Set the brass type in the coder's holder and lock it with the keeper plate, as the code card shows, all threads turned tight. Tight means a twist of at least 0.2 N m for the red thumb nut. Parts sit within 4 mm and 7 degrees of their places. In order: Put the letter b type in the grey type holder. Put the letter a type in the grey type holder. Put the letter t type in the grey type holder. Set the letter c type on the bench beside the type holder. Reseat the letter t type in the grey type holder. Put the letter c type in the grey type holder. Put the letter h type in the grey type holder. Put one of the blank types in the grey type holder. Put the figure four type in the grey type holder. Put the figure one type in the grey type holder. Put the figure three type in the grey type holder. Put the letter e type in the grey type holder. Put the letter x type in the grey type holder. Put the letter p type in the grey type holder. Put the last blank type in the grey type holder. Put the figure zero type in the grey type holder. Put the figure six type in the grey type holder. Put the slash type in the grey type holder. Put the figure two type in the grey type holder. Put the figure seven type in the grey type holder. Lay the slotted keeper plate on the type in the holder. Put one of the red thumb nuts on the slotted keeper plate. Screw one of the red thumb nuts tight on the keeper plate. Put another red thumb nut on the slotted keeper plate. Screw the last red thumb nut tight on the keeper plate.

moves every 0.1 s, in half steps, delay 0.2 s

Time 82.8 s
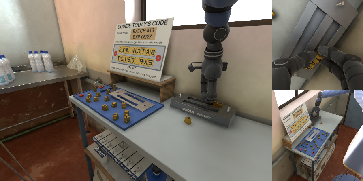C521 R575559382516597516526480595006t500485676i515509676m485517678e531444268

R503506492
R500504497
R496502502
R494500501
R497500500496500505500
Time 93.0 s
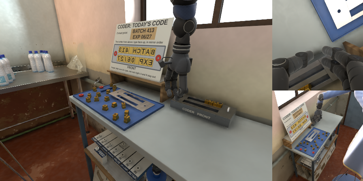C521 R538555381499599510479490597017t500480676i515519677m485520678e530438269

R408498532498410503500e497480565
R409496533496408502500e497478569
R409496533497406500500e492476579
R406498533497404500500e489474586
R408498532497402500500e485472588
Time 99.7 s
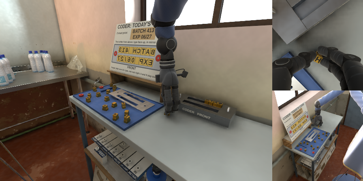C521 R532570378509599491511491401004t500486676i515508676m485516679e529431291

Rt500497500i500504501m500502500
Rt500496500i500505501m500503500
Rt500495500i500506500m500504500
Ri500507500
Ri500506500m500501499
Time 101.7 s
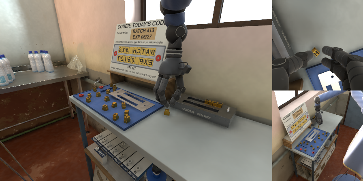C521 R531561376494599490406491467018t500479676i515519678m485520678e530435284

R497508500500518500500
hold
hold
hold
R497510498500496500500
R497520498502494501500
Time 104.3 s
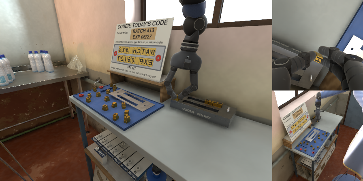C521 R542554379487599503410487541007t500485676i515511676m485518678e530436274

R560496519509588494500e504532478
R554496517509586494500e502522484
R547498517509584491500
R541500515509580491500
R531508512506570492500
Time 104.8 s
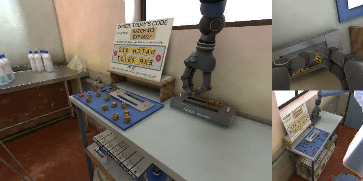C521 R559553383497599516459484590007t500485676i515511676m485518678e531443267

R523516509503560492500e504516518
R511522508502540494500
R502524504501520496500
R496516499
R496502499501502498500
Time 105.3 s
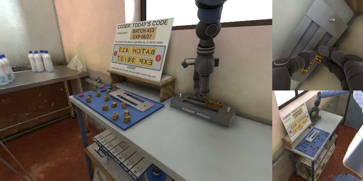C521 R569557387515597517522480595007t500485676i515511676m485518678e532447269

R497496500
hold
hold
R498498499500502497500
R502502497498504496500
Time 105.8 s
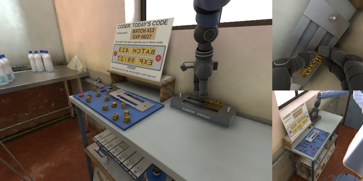C521 R569559387516597517525479595007t500485676i515511676m485518678e532449269

R502504497500502497500
R498504499t500505499i500499500m500489496
R497502498
R497500498
R498500499495500504500t500507497i500499500
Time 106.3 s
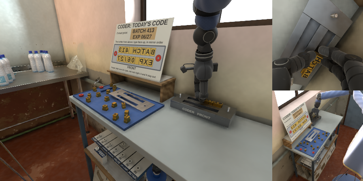C521 R570561386518597517526479594007t500485676i515511676m485518678e532450269

R499500502491500509500
R502502504487502511500
R502504504487504511500
R500502503491504509500
R502502501494502505500
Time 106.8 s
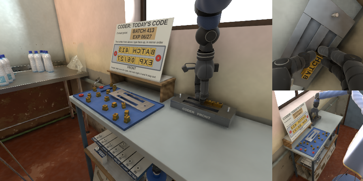C521 R570562387512599510528486595006t500485676i515509676m485517678e532449275

hold
hold
R497500500500502500500t500504499m500492497
Rt500501500m500497499
Rt500499500i500501500m500501500
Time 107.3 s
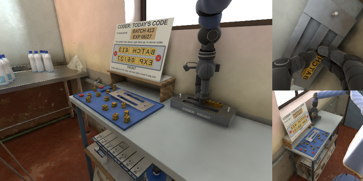C521 R571562387509599507529491595005t500486676i515509676m485518678e533449280

Rt500497500i500503500m500502500
Rt500496500i500504500m500503499
R499500502
Rt500496501
Rt500495501m500503500
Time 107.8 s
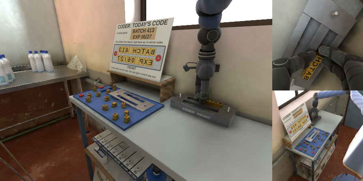C521 R571562386509599507530490595008t500485675i515512676m485520678e533449280

R498494503t500495502m500504500
R496476502t500494502e498484506
R488456499499498502500t500495502e494460501
R455454490500490500500t500499501m500504501e493456485
R421470480500478500500t500501500i500502501m500501501e494468468
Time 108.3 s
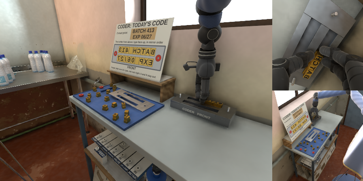C521 R570560386509599507530490595014t500480676i515513676m485521678e532448279

R404486482499460502500t500501500i500504501m500498500
R405494495499444504500t500499500i500505502m500496500
R405498508499432504500t500499500i500505501
R405498512499424504500i500503501e498492499
R405496512498418503500e498486513
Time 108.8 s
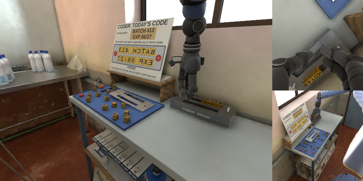C521 R550555383505599510497491599017t500480676i515517677m485521678e531440272

R403496511498414503500e499488519
R403498514496410505500e500486524
R405498515496408505500e499482536
R405496515495406504500e498480548
R403496514496404502500e496478554
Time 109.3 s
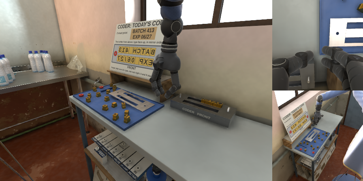C521 R525555386495600508428491569018t500479676i515519678m485520678e530436275

R405498515496402502500i500501500e493476564
R402498516494404501500e490474575
R402498515494406501500e487472579
R405498515496406499500e483470581
R409498513496408499500e481472580
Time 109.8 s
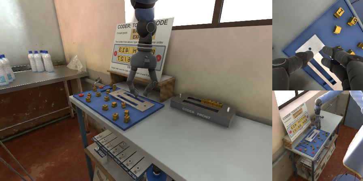C521 R500555390492600497401491488018t500479676i515520678m485520678e528428291

R413498511496412499500e478476581
R423502511497418498500e479478574
R434508509498422496500e478484568
R450516508498428499500e482492556
R464524506498436499500e494518543
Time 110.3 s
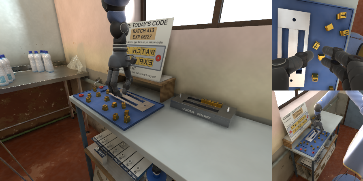C521 R478555392499599490440491420018t500479676i515520678m485520678e522420313

R479528502498450499500e503530527
R490526500501466498500
R494514501501482498500
hold
hold
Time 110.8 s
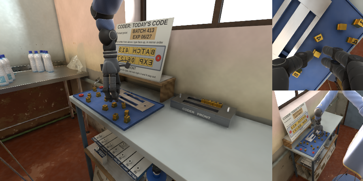C521 R472562393505599490481491402018t500479676i515520678m485520678e520422324

hold
R501510498500504500500
R502520497499508502500
R502524497
R500520500
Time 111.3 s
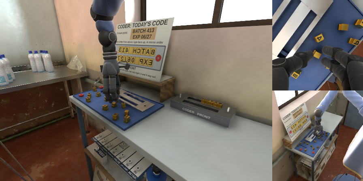C521 R472563393505599490483491402018t500479676i515520678m485520678e520423324

R497514500
R497508500t500504500i500497500m500495499
Ri500496500m500494499
Rt500504500
R497498500t500499500i500496500m500501500
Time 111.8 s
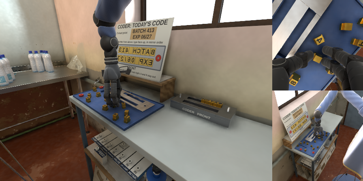C521 R473568393504599489481490402017t500480676i515520678m485519678e521427325

Rt500502499i500499500m500498499
Rt500505498i500498499m500496498
Rt500509497i500496498m500493498
Rm500492498
R497494500
R498472499m500491497
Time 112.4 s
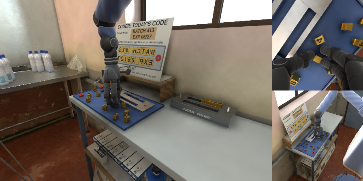C521 R473569393504599489481490402010t500483676i515514677m485517678e521428325

R497450493i500499500
R502436470e500456453
R513436445500504500500i500499500e505456429
R546452454500520500500
R575476478499538502500
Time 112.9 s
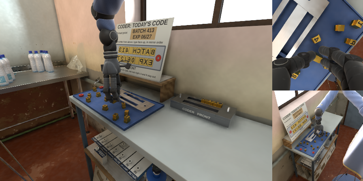C521 R473560390505599489481491402008t500484676i515511676m485517678e521421320

R590492496496552505500
R589494503498562506500
R586494504499572504500e516526445
R585494502500578503500e514528446
R584496504502582504500e516534445
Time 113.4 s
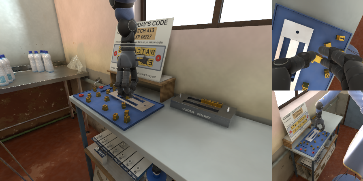C521 R489554384499599488453489413007t500484676i515511676m485517678e525421302

R585496505504584505500e516538445
R585496505505588504500e514540443
R584498504505590504500e512542442
R584496504506592502500e511544441
R584496504506594502500e508542444
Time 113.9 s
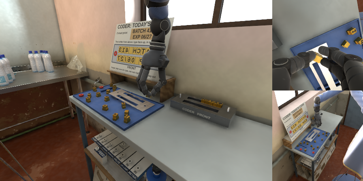C521 R512553385487599495406486468007t500484676i515511676m485517678e529429287

R582496506507594500500e507540443
R582496506508594499500e505538449
R581496504507592497500e503534458
R580496506507590497500m500490497e502530470
R574496507508586496500e502528480
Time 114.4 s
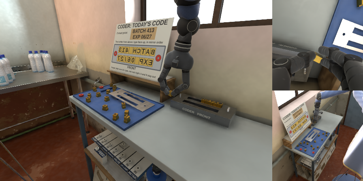C521 R538554388488598513419483556007t500484676i515511676m485517678e531439273

R570496506506584495500e503522490
R562496506505578494500
R554500507504574495500
R542506506504566495500
R531512505502558494500e504518518
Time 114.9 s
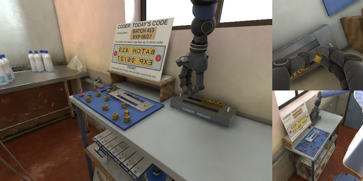C521 R559554389505598520482481597007t500484676i515511676m485517678e531444268

R516522502502540494500e503512520
R503524502501520496500e503516512
R496516502e503514507
hold
hold
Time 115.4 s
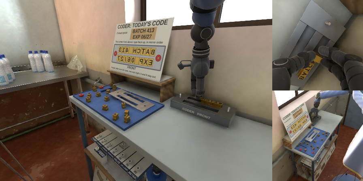C521 R567559390516597517525479595007t500484676i515511676m485517679e532448272

hold
hold
R497496500500502500500
R500498500
R504500498500500503500t500506498m500489496
R504502495500498503500
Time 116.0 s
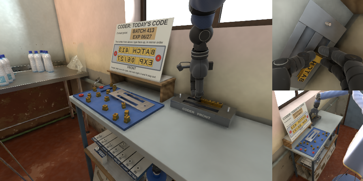C521 R566560390517597517525479595007t500484676i515511676m485517679e532449272

R501504496
R497504498
hold
R497500498496500502500
R498502499494500505500
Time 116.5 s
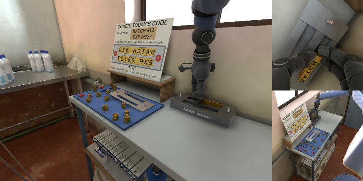C521 R567561389515597518525479594007t500484676i515511676m485516678e532450271

R502502504490500510500
R502504504489502512500
R502504504489504509500
R502502501494504505500
R502502501496502502500
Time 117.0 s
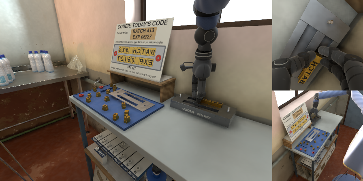C521 R568562389510599513526485595007t500484676i515511676m485517678e533449278

hold
hold
Rt500504499m500492497
Rt500501500m500497499
Rt500499500i500501500m500501500
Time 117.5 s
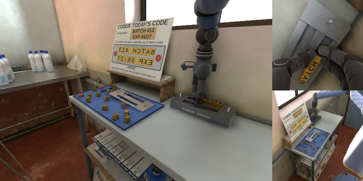C521 R568562389507599508528490595007t500485676i515511676m485517679e533449282

Rt500498500i500503500m500502500
Rt500496500i500504500m500503499
hold
Rt500496501
Rt500496501m500504500
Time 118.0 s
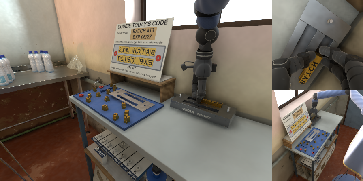C521 R568562389507599509528490595009t500484675i515513676m485518679e533449281

R502496501t500495502
R497476500t500494502m500505500
R490456497e495464504
R462456487499492502500t500499501m500505500e493450490
R434468479499478502500t500501500i500501500e493462475
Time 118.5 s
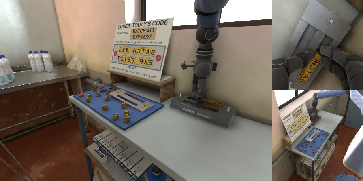C521 R568561389507599508528490595014t500480676i515515676m485518678e532448281

R424484482499460502500i500503501m500499500e496484475
R430494494499446502500i500504502m500498500e498494486
R434498502499436504500i500504502m500497500e499496494
R435498505499430504500t500499500e498492499
R435496505499424502500e498488506
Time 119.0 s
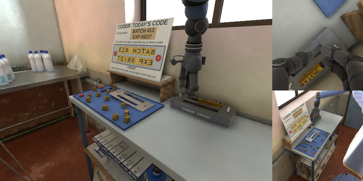C521 R554555386504599509502491600018t500479676i515517677m485522678e531439275

R433496503499420502500e498486513
R434496506498416503500i500501500e498486523
R434498506498412503500e497484528
R435496507497410500500e498490533
R434496509497408500500e499494539
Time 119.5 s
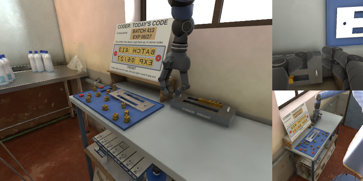C521 R535555387495600507431491572019t500479676i515519678m485520678e530435277

R434498509497406500500e497490545
R434498509497404500500e494478550
R433498508497402500500e490472555
R431496509496402499500
R431496509496402499500
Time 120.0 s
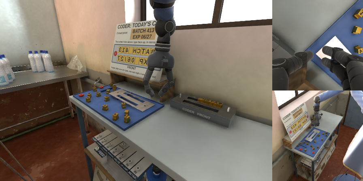C521 R518555388491600499401491494019t500479676i515520678m485520678e529430287

R433498508496404499500e486472557
R435498507498406499500e483468554
R435496507500406497500e481470553
R436498506500408497500e483474547
R442498505498410499500e482476541
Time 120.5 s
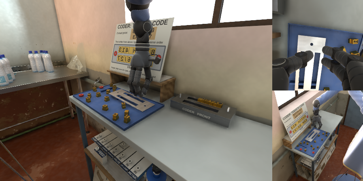C521 R501555390498600491442491419019t500479676i515520678m485520678e525421302

R449498505498414499500e484478535
R452502505500418497500e486484532
R458504504500422497500e490488525
R463510503501426498500e493494517
R472516502501432498500
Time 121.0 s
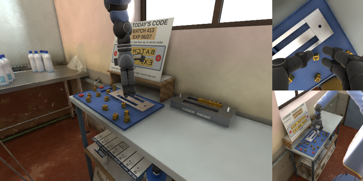C521 R488555392507599492518491402019t500479676i515520678m485520678e520413313

R480518500501438498500
R487520501500450500500
R494520501500466500500
R497512500501482498500
hold
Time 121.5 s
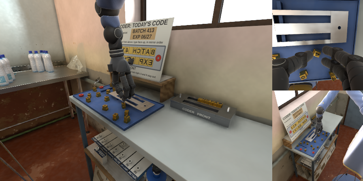C521 R483560392511599498567491426019t500479676i515520678m485520678e518413317

hold
hold
hold
R498510499
R500522497499500502500
